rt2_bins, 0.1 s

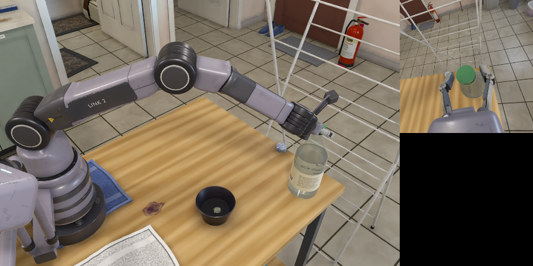R 681 -157 242, 71 34 -62, 42 -91 -1, 55. Camera 132 -708 826, 27 72 -64, 93 -36 0

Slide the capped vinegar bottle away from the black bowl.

0 128 128 128 128 128 128 100
